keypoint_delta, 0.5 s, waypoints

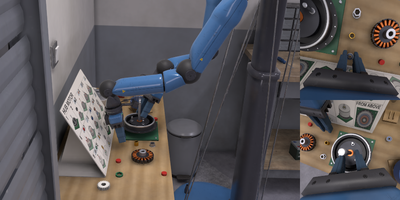R -10 750 1542, -43 87 -25, -46 3 89, 32. L -89 800 1404, 24 97 1, 5 0 -100, 21. Base. Camera 838, 1 41 91, 100 -3 0

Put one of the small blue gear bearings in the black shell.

R516488570495516547563524557 L528446562502499540491500496 B500500500
